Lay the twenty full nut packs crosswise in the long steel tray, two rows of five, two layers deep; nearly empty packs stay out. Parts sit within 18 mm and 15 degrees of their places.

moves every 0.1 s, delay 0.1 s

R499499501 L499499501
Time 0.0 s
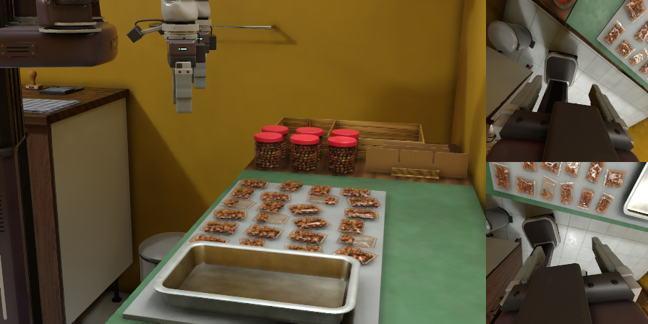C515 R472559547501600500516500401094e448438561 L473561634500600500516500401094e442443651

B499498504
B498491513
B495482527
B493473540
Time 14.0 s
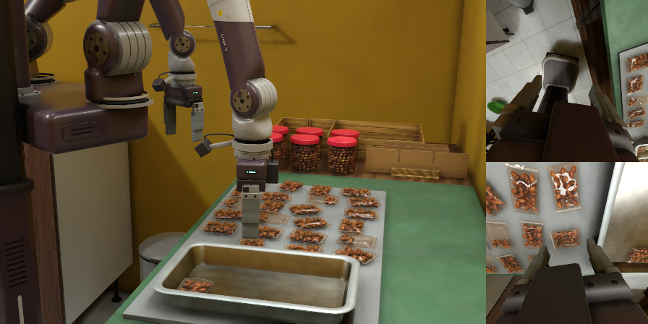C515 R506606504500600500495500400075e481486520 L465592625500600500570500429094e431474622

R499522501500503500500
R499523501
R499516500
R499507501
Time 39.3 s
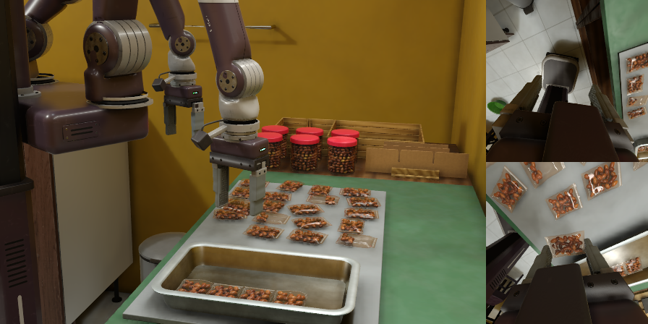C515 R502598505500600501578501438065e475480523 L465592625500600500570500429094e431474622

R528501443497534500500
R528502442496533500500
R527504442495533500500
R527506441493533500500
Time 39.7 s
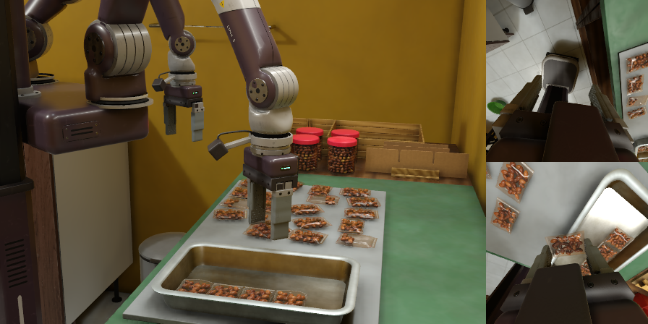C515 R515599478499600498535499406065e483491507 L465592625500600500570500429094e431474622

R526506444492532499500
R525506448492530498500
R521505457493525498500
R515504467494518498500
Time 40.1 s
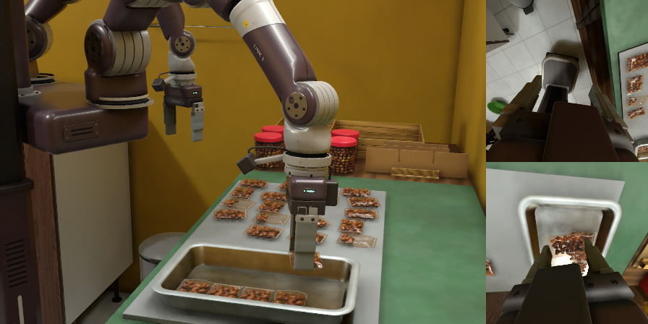C515 R525602457497600492495491401065e488501500 L465592625500600500570500429094e431474622

R509502479496511499500
R504500490498506499500
R501499497
hold
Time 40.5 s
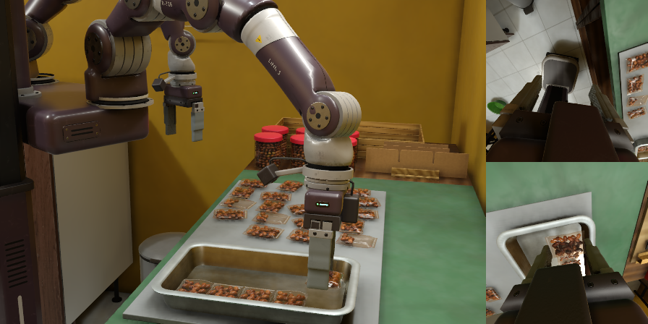C515 R530603447496599487476487404065e491508496 L465592625500600500570500429094e431474622

hold
hold
hold
R499507500
R498515500
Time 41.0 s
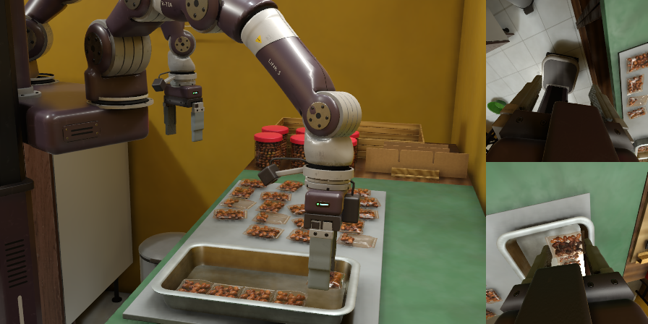C515 R530603447497599487476486404065e491509496 L465592625500600500570500429094e431474622

R497519501
R497517501
R497512501
R497507501499500500510
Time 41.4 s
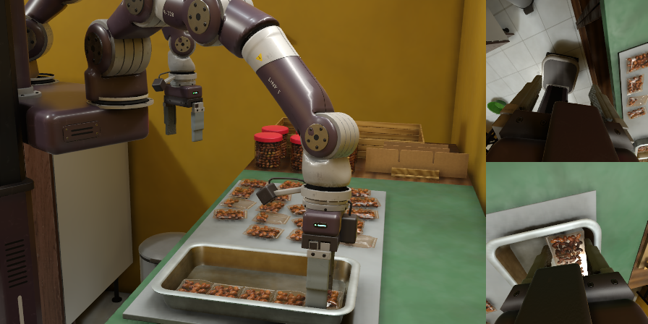C515 R529611447496599487476487404065e492514495 L465592625500600500570500429094e431474622

R498503501499500500504
hold
hold
hold
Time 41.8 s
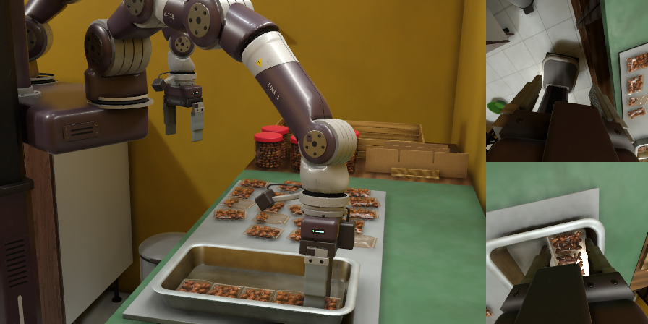C515 R529613447496599486476486404069e492515495 L465592625500600500570500429094e431474622

hold
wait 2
R499487500
R499476501500500500506
R498474505501498500500
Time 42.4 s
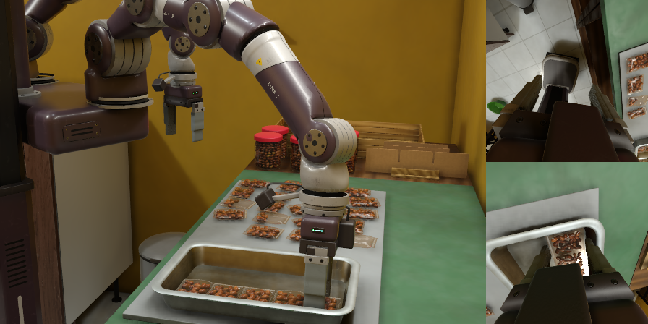C515 R529611447496599486476486404069e492514495 L465592625500600500570500429094e431474622

R496480513502493500500
R493487530504484501500
R490492546506476501500
R487496558508469501500
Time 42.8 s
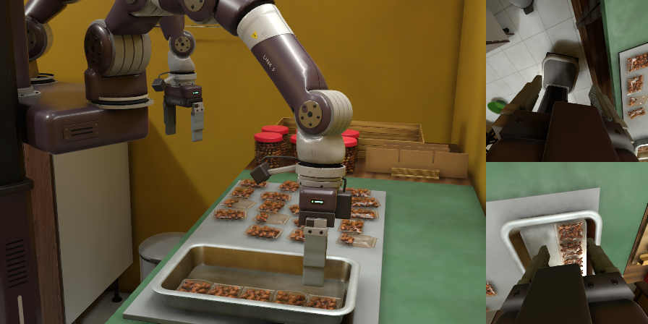C515 R528603453498599488487488402075e490504499 L465592625500600500570500429094e431474622

R486498565508466501500
R485499566507465500500
R485500565505465500500
R485502565503464501500
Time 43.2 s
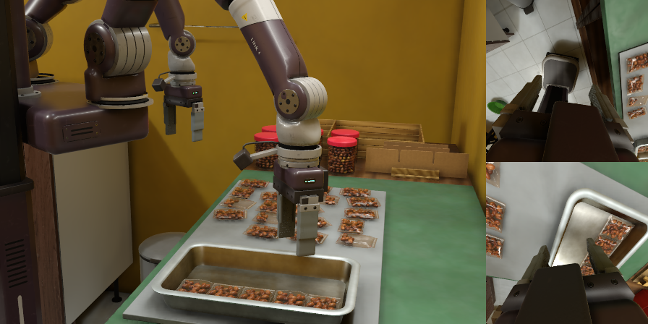C515 R522602479500600497534497406075e487492510 L465592625500600500570500429094e431474622

R485504565502464501500
R485506563502466500500
R486507559502468500500
R488506548501473500500
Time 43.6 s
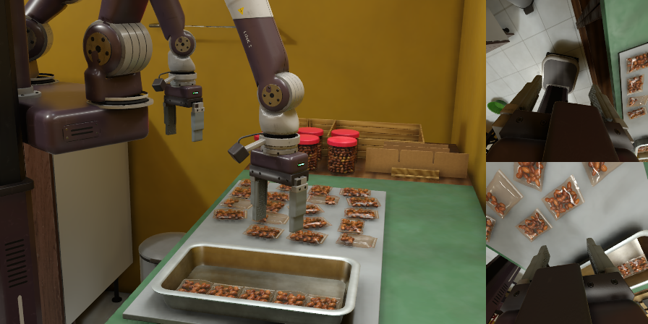C515 R516604510500600499580499440075e486486526 L465592625500600500570500429094e431474622

R491504535501480500500
R494502522501488500500
R497501512501494500500e498502506 Le500500500
R498500505501497500500
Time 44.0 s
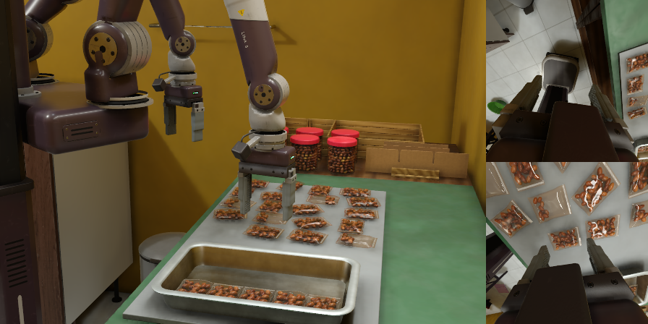C515 R513606522500600499592499461075e486485532 L465592625500600500570500429094e431474622

hold
hold
hold
hold
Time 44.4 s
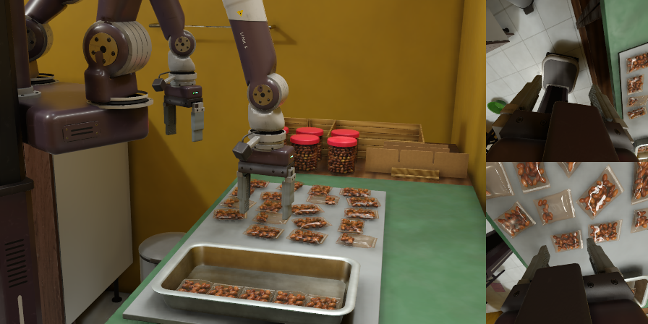C515 R513606523500600500593500464075e486486532 L465592625500600500570500429094e431474622

R498510500
R498521499500499500500
R499521499
R499515500
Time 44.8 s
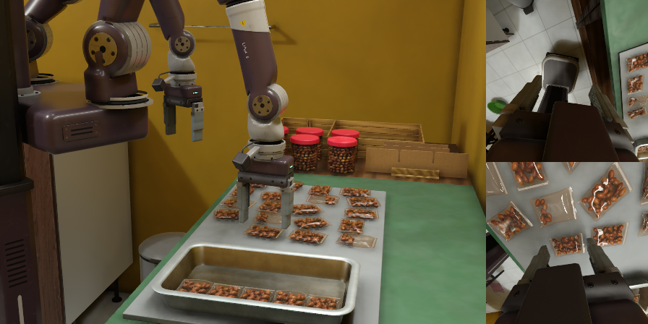C515 R513612523500600500593500464075e488489531 L465592625500600500570500429094e431474622

R499507501
hold
R499499500
R499499500500500500482
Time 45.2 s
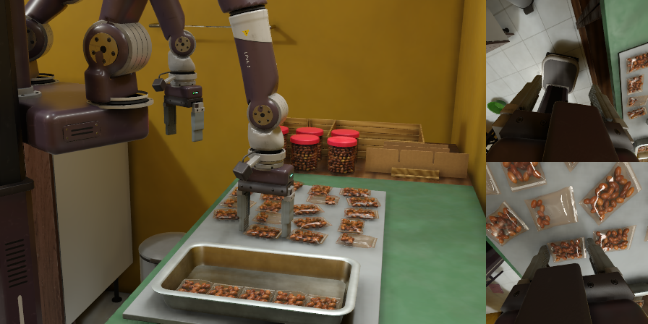C515 R513615523500600500593500464075e490493531 L465592625500600500570500429094e431474622

hold
R499499500
hold
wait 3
R499489500
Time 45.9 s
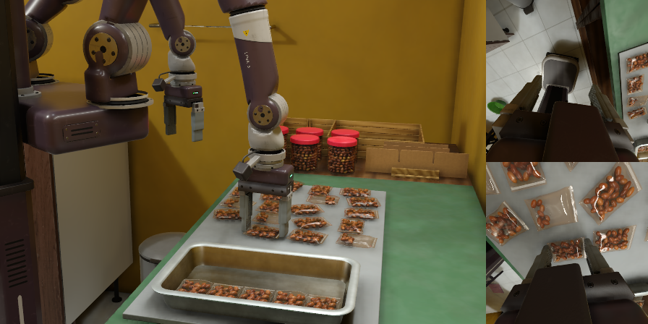C515 R513615523500600500593500464065e490493531 L465592625500600500570500429094e431474622

R499479499
R497472496500503500500
R494469491500508500500
R488472478500519500500
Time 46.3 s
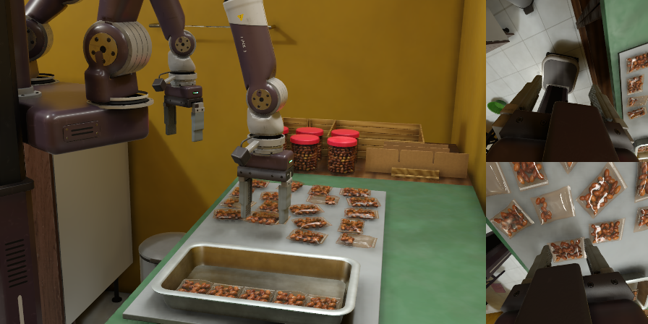C515 R512606522500600500592500462065e486487532 L465592625500600500570500429094e431474622

R482479465500531501500
R478488456500538501500
R475496451499543501500
R474501450498544501500
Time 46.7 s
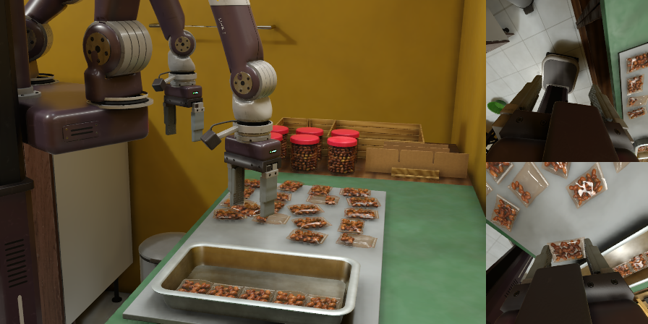C515 R505599507500600501565500424065e478480525 L465592625500600500570500429094e431474622

R474503450497543501500
R474504451495542501500
R475506454493540501500
R480506461493534500500
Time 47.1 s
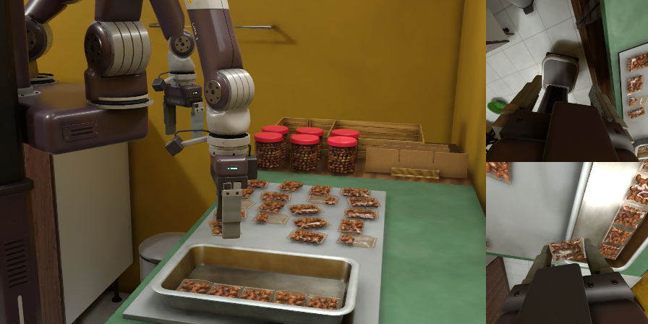C515 R494601486500600497508497400065e473482514 L465592625500600500570500429094e431474622

R484505471494525500500
R490502482496515500500
R495501491497508500500
R498500497
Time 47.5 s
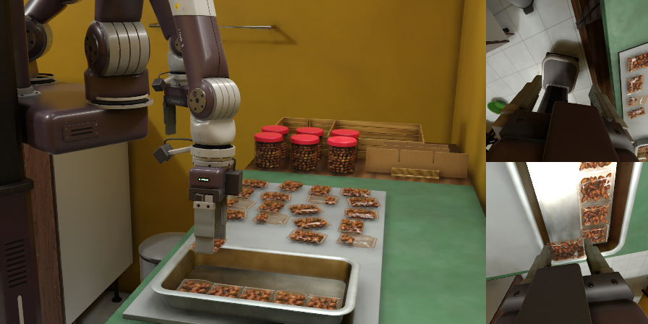C515 R489603475498600491477491403065e470485508 L465592625500600500570500429094e431474622

hold
R499499500
hold
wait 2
R499507500
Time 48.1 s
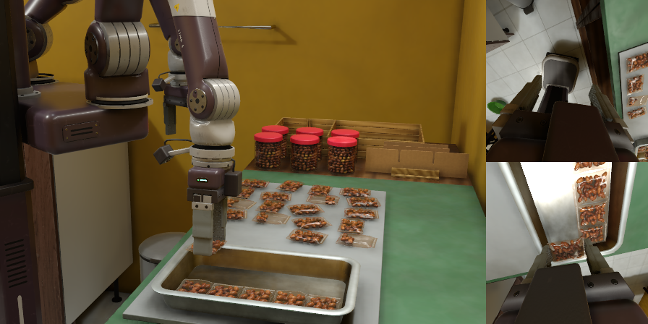C515 R489603475498599490475490404065e470486508 L465592625500600500570500429094e431474622

R498516500
R497519501
R497517501500500500500
R497512501
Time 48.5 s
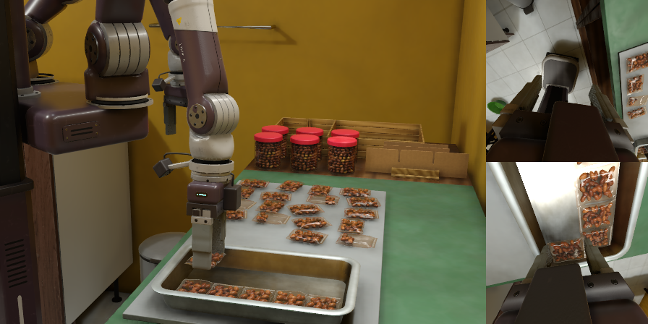C515 R488610475497600491475490404065e471491505 L465592625500600500570500429094e431474622

R497507501500500500510
R498503501500500500503
hold
hold
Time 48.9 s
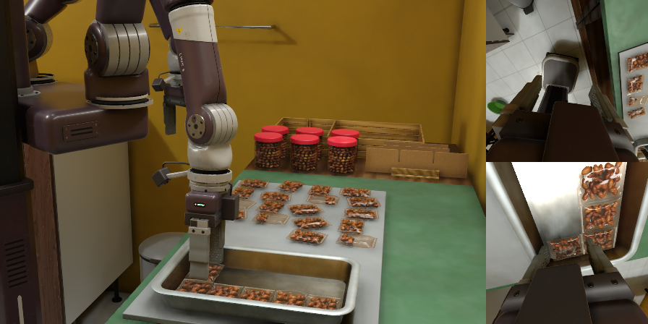C515 R488613475497600491475490404068e472493504 L465592625500600500570500429094e431474622

hold
hold
R499488500
R500477501500500499510
R503476504501497500500
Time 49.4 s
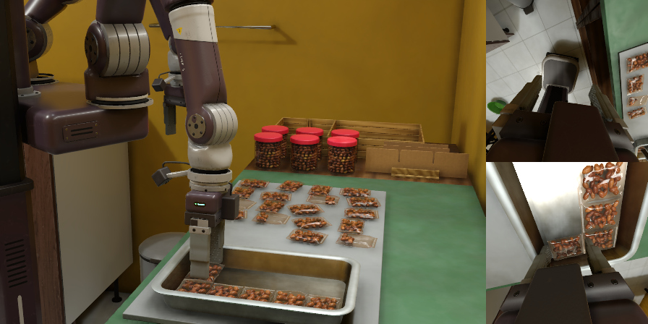C515 R488609475497600491475490404068e471489506 L465592625500600500570500429094e431474622

R508482509502492500500
R520488519504481500500
R532493530505471501500e516497514
R541497539506463501500e522501517
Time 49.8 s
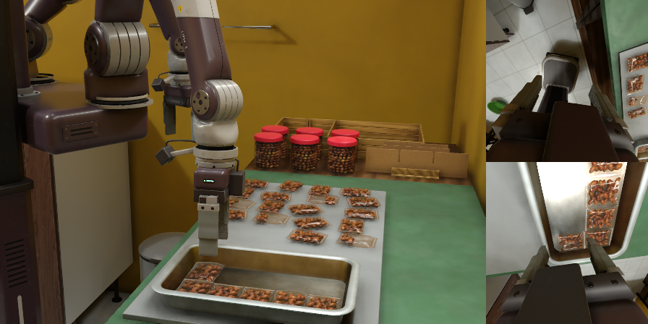C515 R492603479499600493489493401078e472485509 L465592625500600500570500429094e431474622

R545499542506458499500e525502519
R547500543504457499500e527504520
R546503544503457499500e527508523
R545505542502458499500e526512523 Le500501500
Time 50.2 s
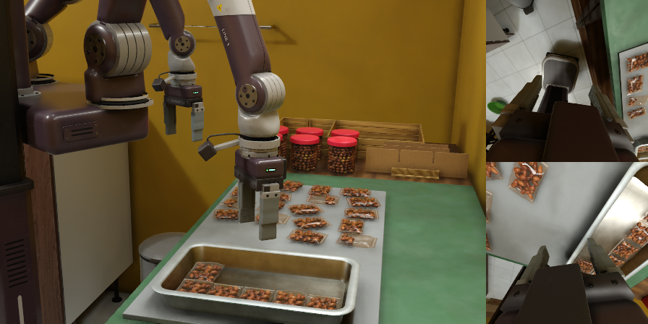C515 R511602496499600499545499411078e482486517 L465592625500600500570500429094e431474622

R542506539501461499500
R535506532501467499500
R525505524501475499500
R515503515501485499500
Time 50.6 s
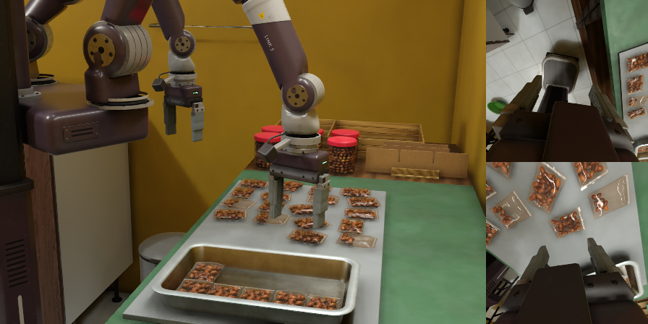C515 R530605513499600499588501452078e494492528 L465593625500600500570500429094e431474622

R507501508501493499500
hold
R500499500500499499500
hold
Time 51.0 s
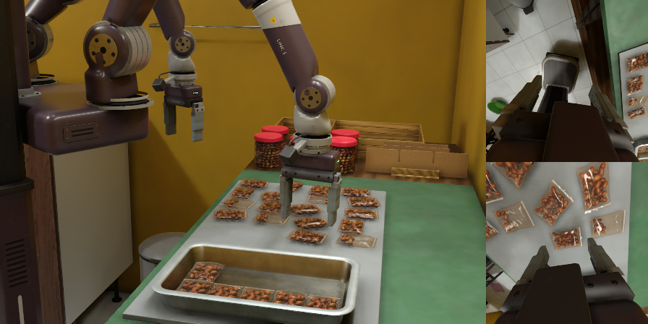C515 R533606516499600500592501462078e495492529 L465592625500600500570500429094e431474622

hold
hold
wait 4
R498510500
R498520500500501500500
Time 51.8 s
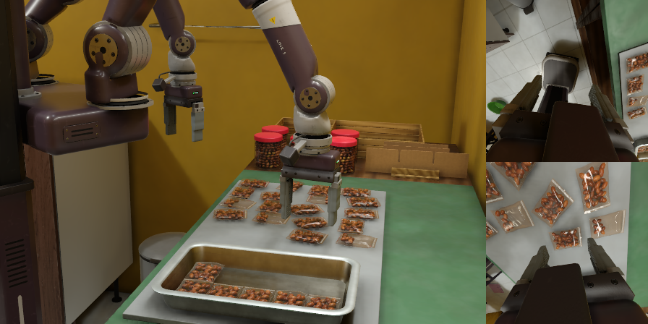C515 R533606516500600500593500462078e496494529 L465592625500600500570500429094e431474622

R498521500
R499515500
R498507500500500499500
R498502500
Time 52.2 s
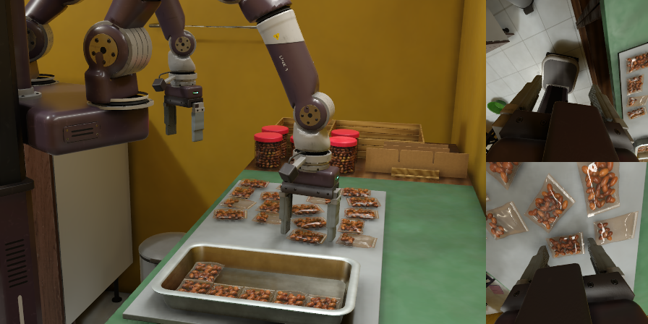C515 R533614516499600500592501461078e498498528 L465592625500600500570500429094e431474622

hold
R499499500500500500479
hold
hold
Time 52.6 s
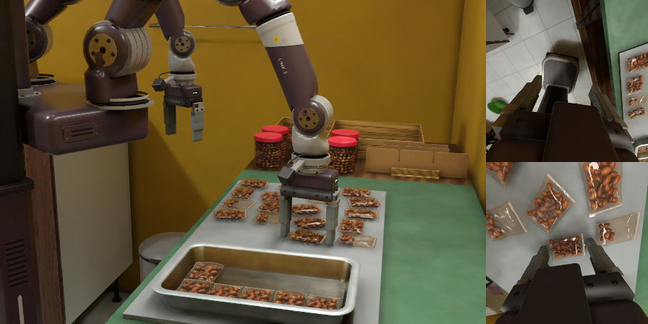C515 R533615516500600500592500461066e498499528 L465592625500600500570500429094e431474622

hold
R499498500500500500491
hold
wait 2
R499490500
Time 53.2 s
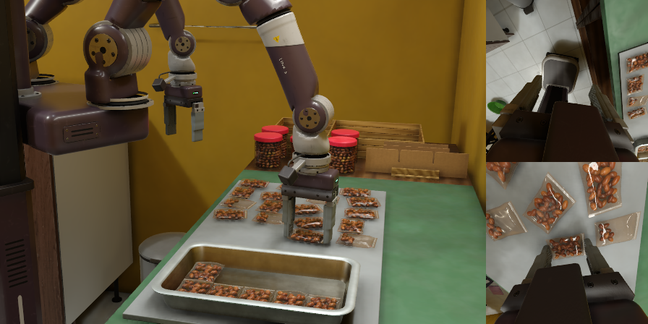C515 R533615516500600500592500461065e498499528 L465592625500600500570500429094e431474622

R498479500500501499500
R496471497500503500500
R492469492500508500500
R483472480500519501500
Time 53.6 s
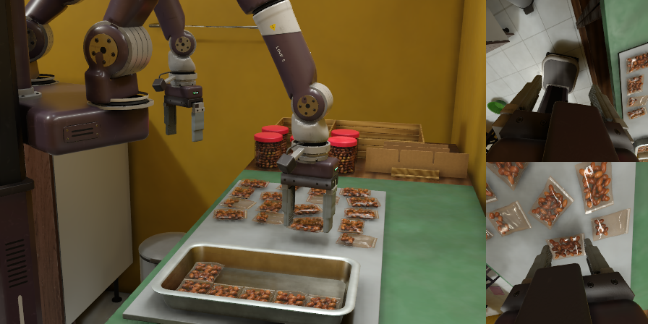C515 R532608515501600500591499460065e495493528 L465592625500600500570500429094e431474622

R474479468500530501500
R468488460500537501500
R465496456500541501500
R464500454498543501500
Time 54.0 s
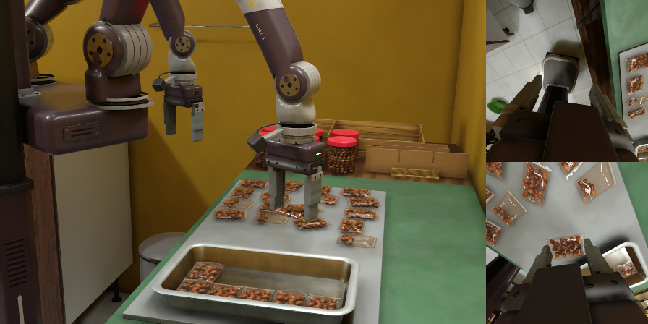C515 R523599503500600501569500428065e487486522 L465592625500600500570500429094e431474622

R463503454497543501500
R464505455495541501500
R466506458494538501500
R472506466493532500500
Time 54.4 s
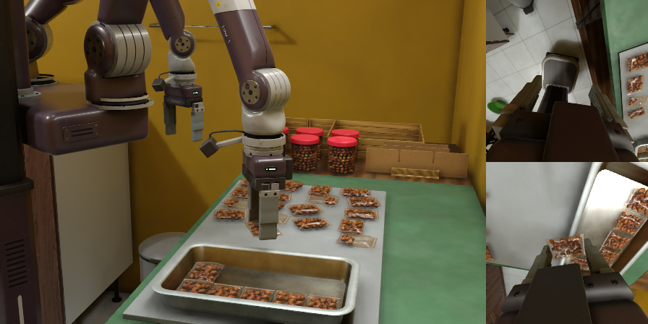C515 R508600484500600498514498401065e479486512 L465592625500600500570500429094e431474622

R478505474494525500500
R487503484496515500500
R493501492498508500500
R497500497
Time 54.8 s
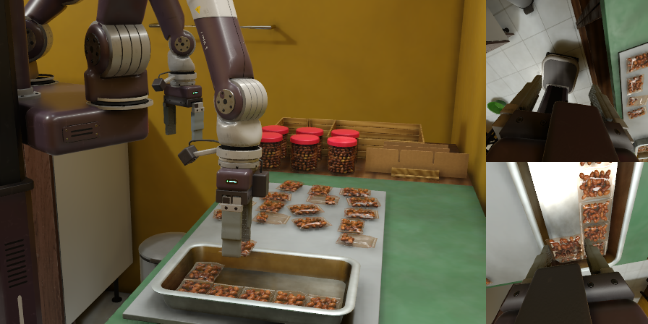C515 R499603473498600491478491403065e475488507 L465592625500600500570500429094e431474622

R498499499
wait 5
R500499501
hold
hold
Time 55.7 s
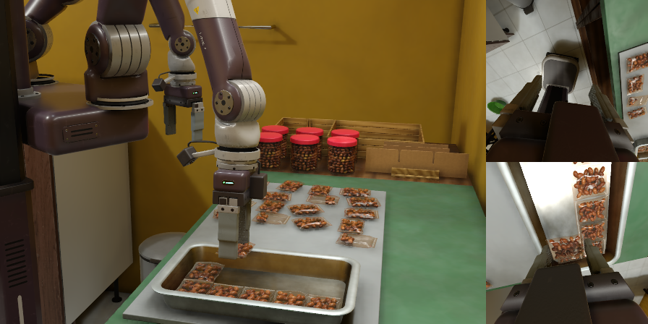C515 R499603472498600491475490404065e475488507 L465592625500600500570500429094e431474622

hold
R500507501
R500516501
R499519501
R497517501
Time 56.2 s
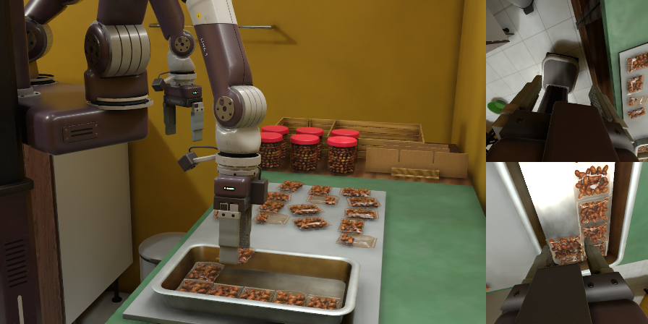C515 R499607472498600491475491404065e477492505 L465592625500600500570500429094e431474622

R497512501499500500500
R496508501500500500510
R497503501500500500503
hold
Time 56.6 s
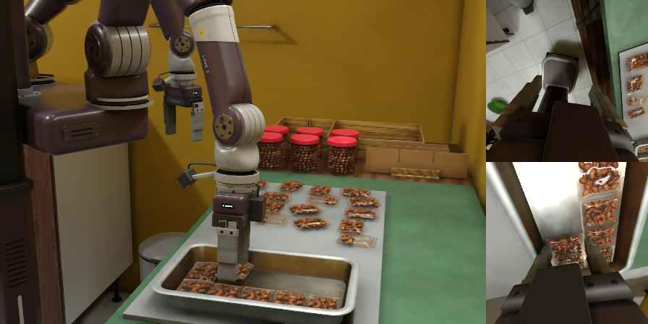C515 R498612472498600491475490404075e477495504 L465592625500600500570500429094e431474622

hold
R500499500
hold
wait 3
R499488501
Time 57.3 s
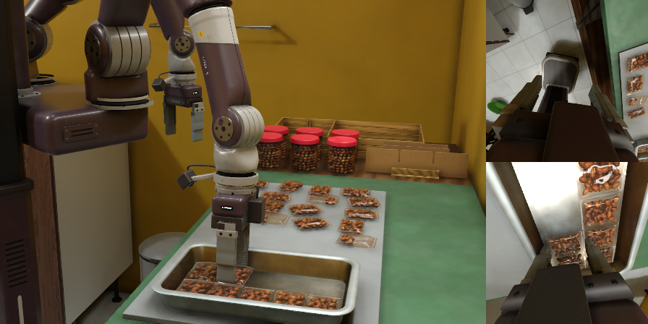C515 R498613472497600491475490404068e477495504 L465592625500600500570500429094e431474622

R499477501500499500507
R499475505500497500500
R499480512501492500500
R499487528503481501500
